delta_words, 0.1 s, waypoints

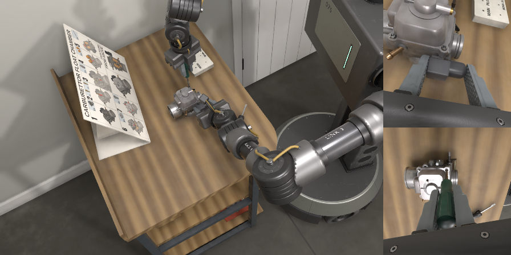R -142 1027 806, 0 100 0, 75 0 66, 18. L -97 1156 741, -40 58 72, 87 0 49, 50. Base. Camera 1989, -10 86 49, 99 12 0

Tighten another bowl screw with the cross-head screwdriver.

R left 4 down 2 near 2 cw 45 close 10 L left 1 cw 1 close 9 B500500500
